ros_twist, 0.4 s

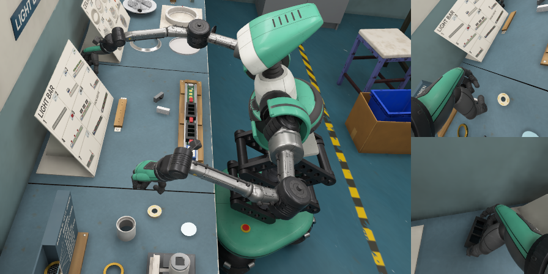R 848 -254 809, 24 35 -91, 81 -58 -1, 60, tips 15 -4 124, 15 97 126, 6 44 74, -10 40 66, -21 39 60. L 523 443 920, -1 0 -100, -83 56 1, 11, tips 17 -29 106, 18 -65 108, 7 -44 74, -10 -40 66, -21 -39 59. Base. Camera 487 1169 1852, -10 -71 -69, -99 2 12

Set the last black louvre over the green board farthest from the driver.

right_twist: {linear: {x: 0.000, y: 0.000, z: -0.019}, angular: {x: 0.00, y: 0.00, z: 0.00}}
right_gripper: {position: 0.043}
right_thumb: {thumb_x: -0.001, thumb_y: 0.022, thumb_z: 0.004}
right_index: {index_x: 0.000, index_y: -0.025, index_z: 0.004}
right_middle: {middle_x: 0.000, middle_y: 0.000, middle_z: -0.004}
right_ring: {ring_x: 0.000, ring_y: 0.000, ring_z: -0.003}
right_little: {little_x: -0.001, little_y: 0.003, little_z: -0.005}
left_twist: {linear: {x: 0.000, y: 0.000, z: 0.000}, angular: {x: 0.00, y: 0.00, z: 0.00}}
left_gripper: {position: 0.010}
left_thumb: {thumb_x: 0.000, thumb_y: 0.000, thumb_z: 0.000}
left_index: {index_x: 0.000, index_y: 0.000, index_z: 0.000}
left_middle: {middle_x: 0.000, middle_y: 0.000, middle_z: 0.000}
left_ring: {ring_x: 0.000, ring_y: 0.000, ring_z: 0.000}
left_little: {little_x: 0.000, little_y: 0.000, little_z: 0.000}
cmd_vel: {linear: {x: 0.000, y: 0.000}, angular: {z: 0.000}}
